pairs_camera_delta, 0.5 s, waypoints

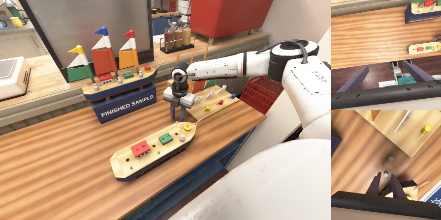R 59 48 681, 0 72 69, 88 33 -34, 35. L -422 -34 80, 0 72 69, 84 -37 38, 128. Base. Head -32 44. Camera 548, 0 -72 -69

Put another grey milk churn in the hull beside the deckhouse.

R: position x=+0 y=+26 z=+24 rotation rx=+0.0 ry=+0.1 rz=+0.1 | L: position x=+0 y=+0 z=+0 | head pan=+0.2 tilt=-0.1
